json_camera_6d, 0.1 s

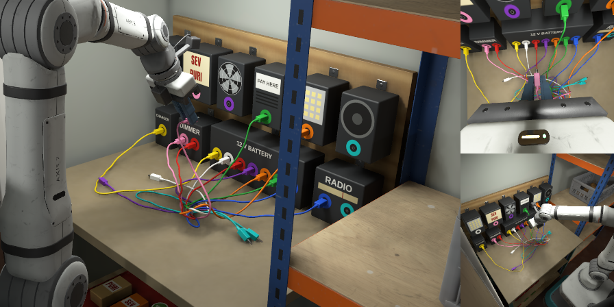R -91 -81 1311, 32 68 66, 71 29 -64, 11. Camera 667, 4 -92 -40
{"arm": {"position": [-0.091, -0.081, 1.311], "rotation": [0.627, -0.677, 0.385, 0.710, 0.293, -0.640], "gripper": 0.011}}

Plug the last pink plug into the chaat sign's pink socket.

{"arm": {"position": [-0.120, -0.109, 1.370], "rotation": [0.627, -0.680, 0.381, 0.711, 0.298, -0.637], "gripper": 0.000}}
